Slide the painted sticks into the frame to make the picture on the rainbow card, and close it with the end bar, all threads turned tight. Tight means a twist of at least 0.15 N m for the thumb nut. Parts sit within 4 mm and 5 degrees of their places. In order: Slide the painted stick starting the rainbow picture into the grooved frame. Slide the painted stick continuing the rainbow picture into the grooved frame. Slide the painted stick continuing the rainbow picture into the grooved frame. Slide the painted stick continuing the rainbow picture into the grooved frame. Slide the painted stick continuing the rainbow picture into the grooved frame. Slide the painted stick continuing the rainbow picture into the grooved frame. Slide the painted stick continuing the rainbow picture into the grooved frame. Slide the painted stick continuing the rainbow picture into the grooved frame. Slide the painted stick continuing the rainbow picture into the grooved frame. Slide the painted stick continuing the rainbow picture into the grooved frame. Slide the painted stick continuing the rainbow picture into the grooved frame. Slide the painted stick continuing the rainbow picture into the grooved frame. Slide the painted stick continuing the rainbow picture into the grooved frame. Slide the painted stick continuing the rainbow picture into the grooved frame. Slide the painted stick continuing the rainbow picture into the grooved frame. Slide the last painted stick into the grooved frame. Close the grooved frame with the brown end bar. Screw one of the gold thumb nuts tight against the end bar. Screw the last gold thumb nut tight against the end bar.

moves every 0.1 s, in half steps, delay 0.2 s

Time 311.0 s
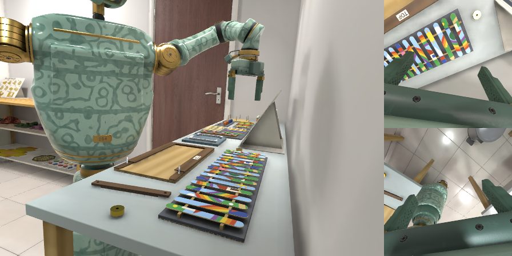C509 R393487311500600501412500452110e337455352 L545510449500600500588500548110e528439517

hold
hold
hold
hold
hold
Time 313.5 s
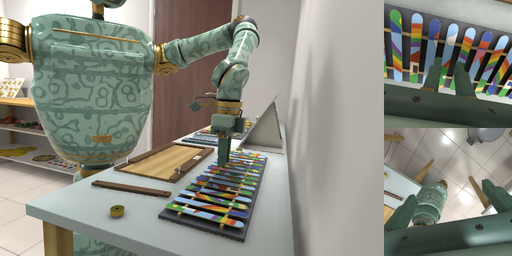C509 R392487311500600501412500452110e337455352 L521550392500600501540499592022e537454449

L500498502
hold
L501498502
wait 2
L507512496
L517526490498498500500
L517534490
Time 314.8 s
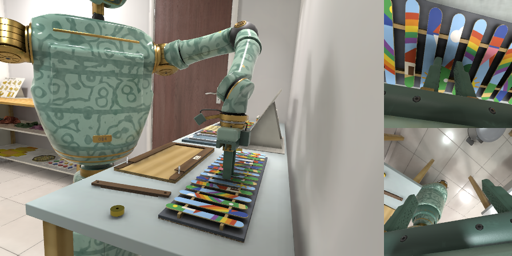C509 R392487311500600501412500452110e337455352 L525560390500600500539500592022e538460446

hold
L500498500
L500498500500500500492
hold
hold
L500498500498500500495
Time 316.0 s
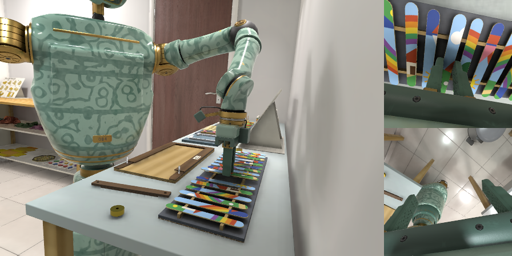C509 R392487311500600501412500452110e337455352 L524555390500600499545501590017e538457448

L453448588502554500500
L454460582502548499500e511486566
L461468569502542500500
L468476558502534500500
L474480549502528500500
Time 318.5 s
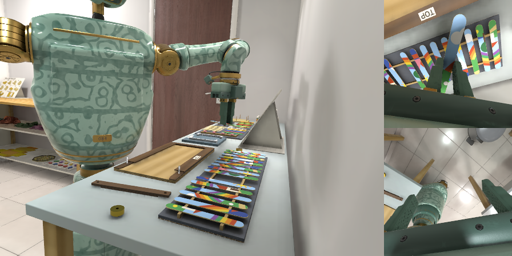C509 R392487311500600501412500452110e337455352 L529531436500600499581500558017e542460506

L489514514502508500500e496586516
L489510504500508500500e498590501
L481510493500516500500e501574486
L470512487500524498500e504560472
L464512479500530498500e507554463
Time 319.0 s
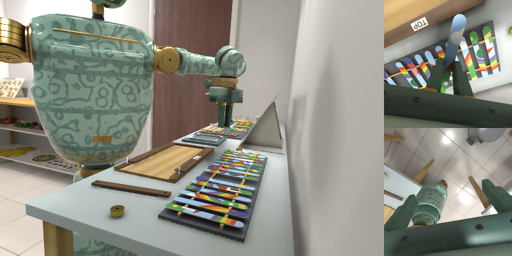C509 R392487311500600501412500452110e337455352 L527534441500600500585500553017e541480512

L457510472500534500500e508554450
L455506463500538502500e509548436
L452502458500544500500e509540428
L451498454500548500500e509530420
L452492452500550500500e507520415
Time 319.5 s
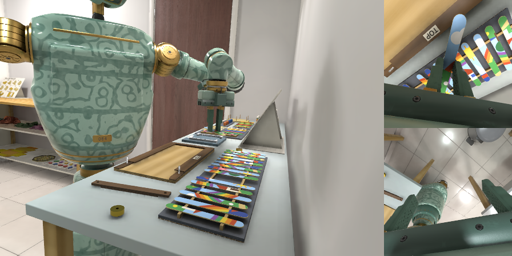C509 R392487311500600501412500452110e337455352 L517537434501600500596499528017e543495500

L450486451500552500500e506514415
L452482452500554500500e502504414
L451478454500556502500e497496417
L455476455500556502500e496492421
L459474457498554500500e493488426
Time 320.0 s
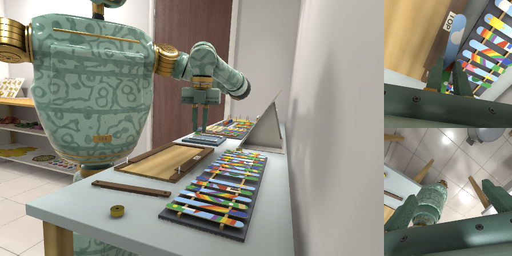C509 R392487311500600501412500452110e337455352 L505535421501600500598499481017e544500478

L464474463498548500500
L470476468500542500500
L479480477500532502500
L487486485500520500500
L493492494500510500500
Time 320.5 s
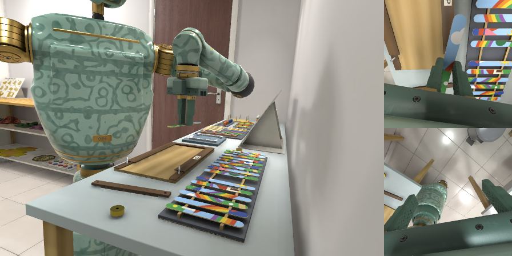C509 R392487311500600501412500452110e337455352 L494528410501600500578499437017e542497458

hold
hold
hold
L483520492500524500500e494508488
L467540482500552500500e486520474
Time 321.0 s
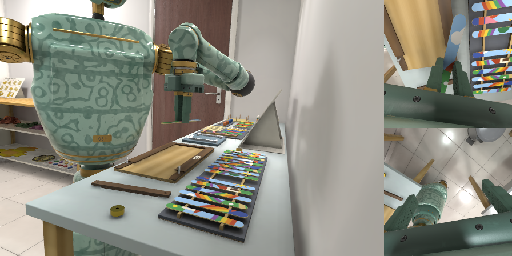C509 R392487311500600501412500452110e337455352 L492527409501600500573500432017e541496456

L456550477500578500500e475536465
L455552475500594502500e468552468
L456552477498600501500e466554471
L460548478498596500500e465552475
L465542482498584500500e468542480
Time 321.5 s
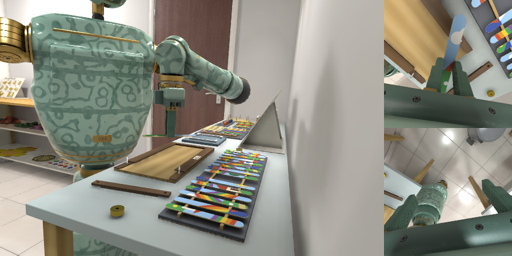C509 R392487311500600501412500452110e337455352 L483538403500600501521501402017e537503449

L471534485500568500500e472536487
L483522492500542502500e483524494
Le494512501
hold
hold
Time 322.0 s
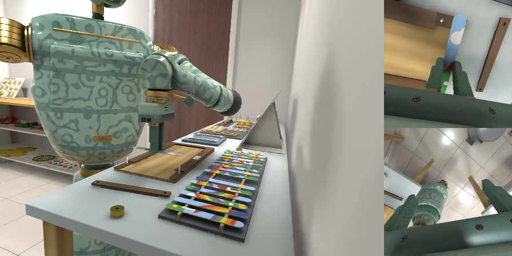C509 R392487311500600501412500452110e337455352 L476547400499600500463500407017e529513445

L486510499
L472524498
L464540496498500500500
L466548496
L476546498498498500500
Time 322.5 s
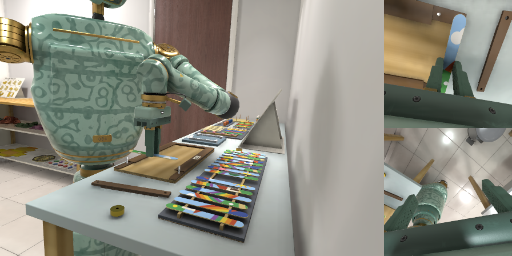C509 R392487311500600501412500452110e337455352 L473551399500600500463500407017e527515444

L488540499e474542516
L496532501
L498526500
L500516500
hold
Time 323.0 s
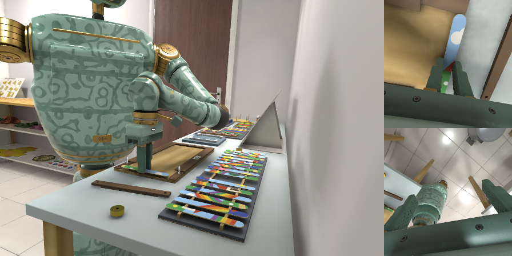C509 R392487311500600501412500452110e337455352 L468562399500600499464499407017e519527447

hold
hold
L500502502498500500510
L500502502498500500505
hold
hold
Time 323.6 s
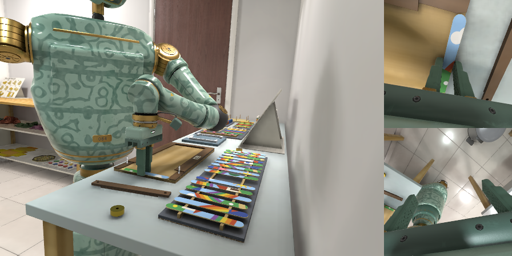C509 R392487311500600501412500452110e337455352 L468563399500600499464499407027e519527447

L503500507
L505498514
L508498527
L514498538
L515498541
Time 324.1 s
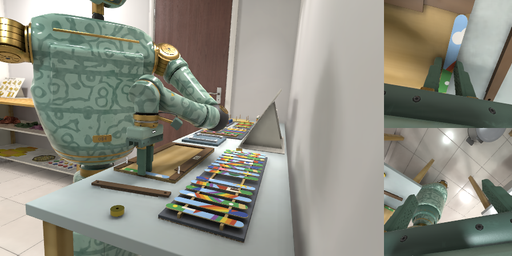C509 R392487311500600501412500452110e337455352 L469563401500600499464499407022e521527449

L516498539
L512500529
L506500520
L506484512502488500500
L508458508502466500500
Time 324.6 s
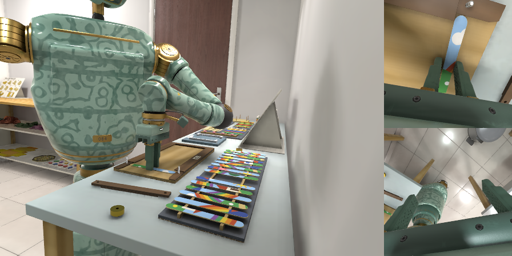C509 R392487311500600501412500452110e337455352 L473563410500600498464498407022e525526457

L527446515502438500500e543442494
L555454529502412500500e552442533
L577470541502396500500e555446570
L588486545500390500500e550450594
L590496546500388502500e539454606
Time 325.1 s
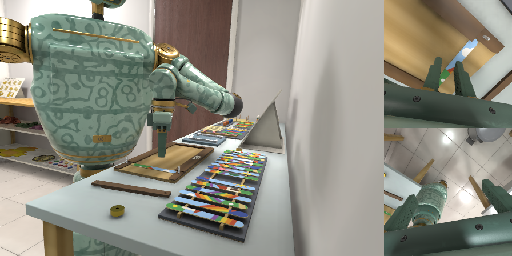C509 R392487311500600501412500452110e337455352 L481553414500600499514499401022e533516458

L588498545501390502500
L588498543502390500500
L590498544502390500500
L590498546502392500500
L590498546500392500500
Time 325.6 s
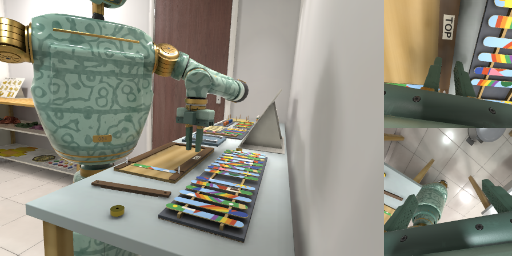C509 R392487311500600501412500452110e337455352 L504552426500600499592500460022e543503484

L588498545500390500500
L590498546502390500500
L585498542502396500500
L577498539500406500500
L566500534500420500500
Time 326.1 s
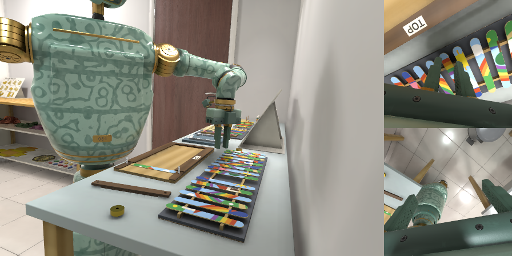C509 R392487311500600501412500452110e337455352 L530551438500600500578500562022e542482509

L553500527500434500500
L537498519500456500500
L517498508500480500500
hold
hold
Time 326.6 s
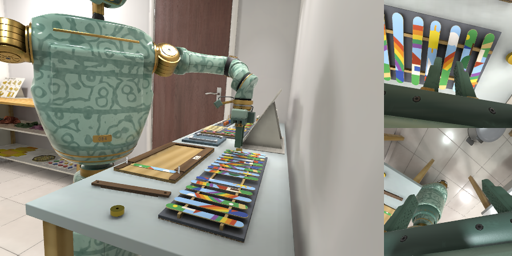C509 R392487311500600501412500452110e337455352 L543551444500600499538501592022e540476514

hold
L500500502
L502502500
L509512498
L517524496502500499500
L517532496
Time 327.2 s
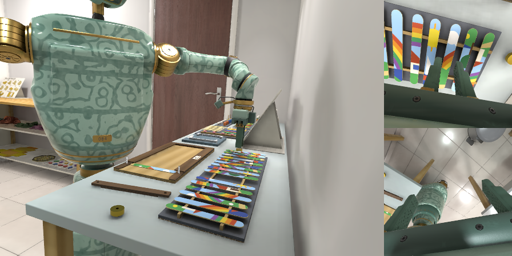C509 R392487311500600501412500452110e337455352 L543552444500600499538501593022e540476514

L511532496
L504528499
L502522500
L500514500
hold
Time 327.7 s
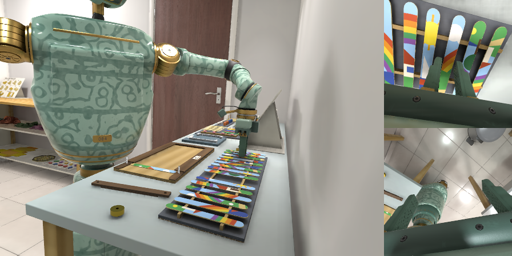C509 R392487311500600501412500452110e337455352 L546560444500600501538499593022e542480511

hold
L500498502
L500498502498500500492
hold
hold
hold
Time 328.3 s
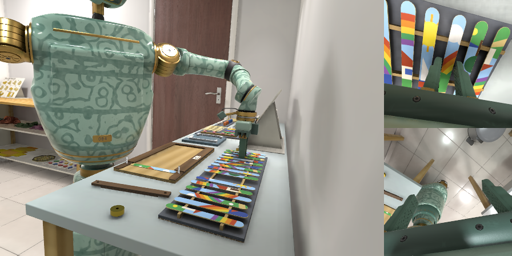C509 R392487311500600501412500452110e337455352 L546561444501600500538500593017e541480511

L500494500500504500495
L498472500500516500500
L489450495500536500500
L462446479500564500500
L435456462502588500500
L417476452502600499500
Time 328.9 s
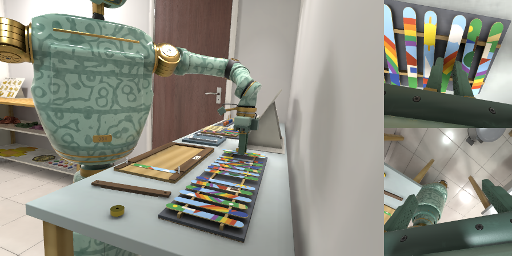C509 R392487311500600501412500452110e337455352 L545555443501600500549500587017e541478512

L408492448500604500500
L406500447500604500500
L406500447500604500500
L406500447500602500500
L406500445500602502500
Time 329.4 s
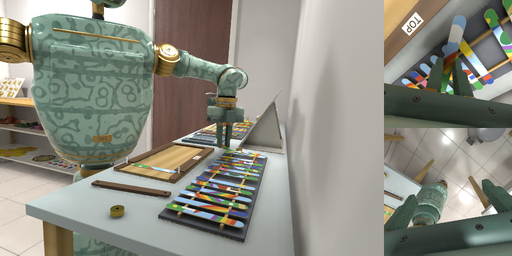C509 R392487311500600501412500452110e337455352 L522550430501600500600499508017e544495496

L404500447500604502500
L406500447500604500500
L406500445498602500500
L406500445498602500500
L406500447498604500500
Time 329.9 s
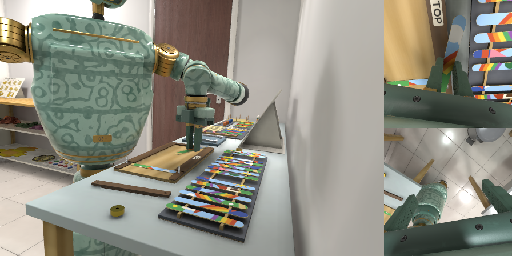C509 R392487311500600501412500452110e337455352 L499550417501600500571500430017e542507474

L406504447500604500500e441538400
L413518451500598500500e435544419
L426532458498586500500e438542442
L453542475498552501500
L478544489
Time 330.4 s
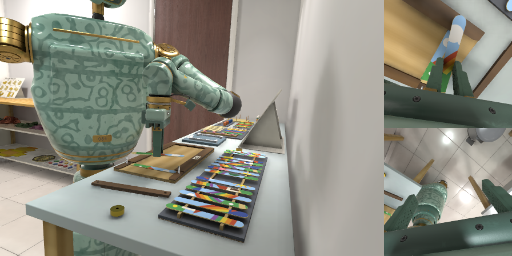C509 R392487311500600501412500452110e337455352 L475552402501600500486500401017e528516447

L495540497
L500530500
L501518502
hold
hold
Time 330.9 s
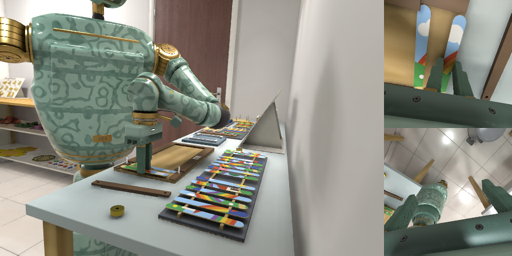C509 R392487311500600501412500452110e337455352 L468562399500600499464500407017e520526446

hold
L500498500500500500510
L500498500500500500505
hold
hold
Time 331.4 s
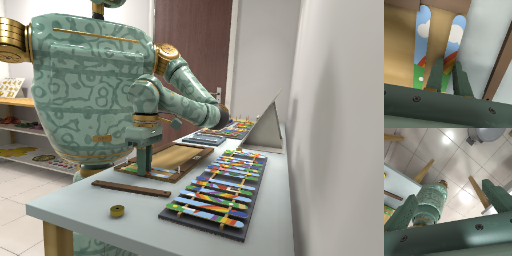C509 R392487311500600501412500452110e337455352 L468563399500600499464499407025e520526447

L501500504
L503498513
L507498524
L512498536
L515500541
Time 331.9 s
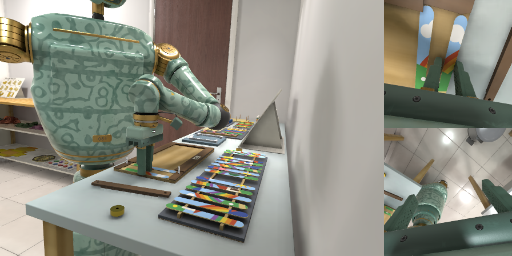C509 R392487311500600501412500452110e337455352 L469563401500600499464499407022e521526448

L516500539
L512500529e510504527
L506500520
L504486509500486500500
L504460501500462500500
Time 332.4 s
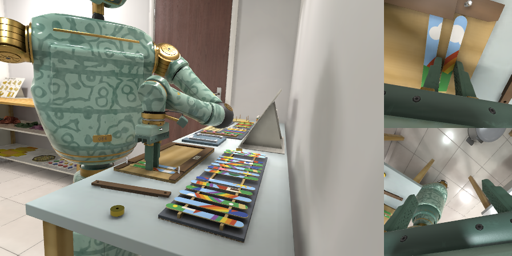C509 R392487311500600501412500452110e337455352 L472563409500600499464499407022e525526455

L514448485502434500500
L526456467502412500500e526442467
L536470451502400500500e518454475
L542484444500396500500e512464482
L543492440500396500500e508470483
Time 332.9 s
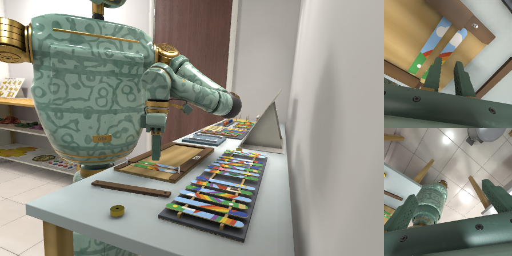C509 R392487311500600501412500452110e337455352 L476553405500600499515499401022e530516450

L543496440500396500500e506476485
L543496440500396502500e504478484
L545498441498396501500e502478482
L545498441498396500500e499478479
L545496441500396500500e495478476
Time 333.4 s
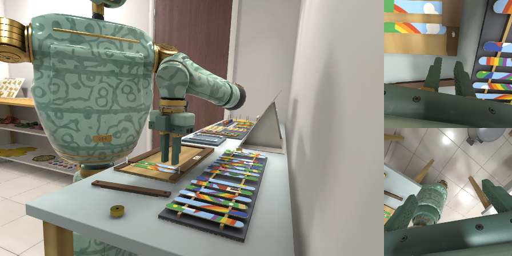C509 R392487311500600501412500452110e337455352 L489552388500600500593500464022e532507445

L545496441500396500500e493478476
L543498440498396500500e492480473
L542498442498398500500e490482473
L539498446498404500500
L536498451500414500500
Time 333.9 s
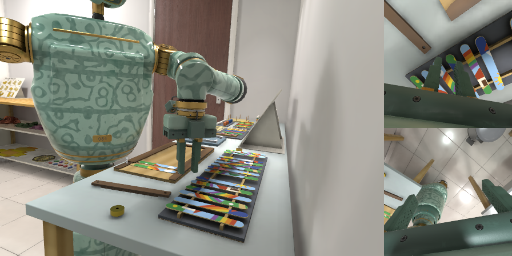C509 R392487311500600501412500452110e337455352 L501551372500600500584500554022e530501437

L531498456500424500500
L524498469498446500500
L511498486498474500500
hold
hold
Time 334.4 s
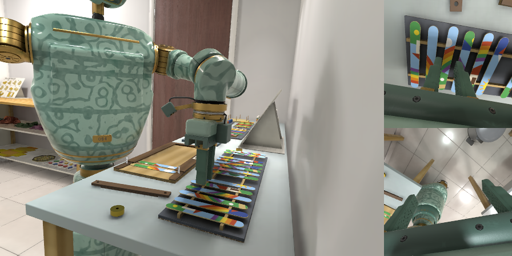C509 R392487311500600501412500452110e337455352 L508551362500600500541500591022e527498432

hold
hold
hold
L498500501
hold
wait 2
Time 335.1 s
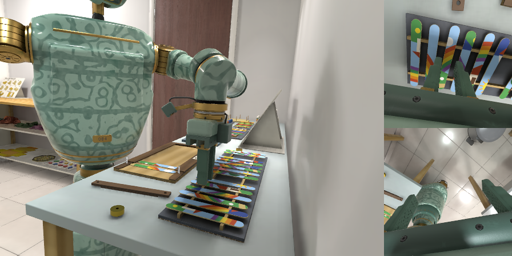C509 R392487311500600501412500452110e337455352 L507551362500600500541500591022e527497432

Le502490499
L498500501e507468496
Le510448494
Le510440494
L501498502e506440491
Le502442492
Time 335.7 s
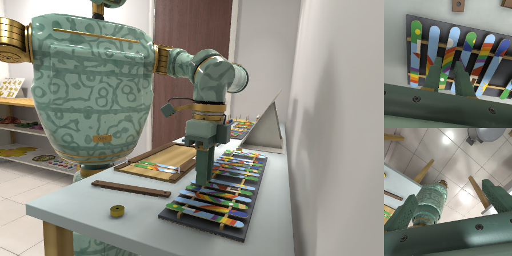C509 R392487311500600501412500452110e337455352 L507551362500600500541500591022e529488431

L500498502e496442489
L500500502502500500500e491442488
L499500504e487440487
L500498502e485448486
Le489464493
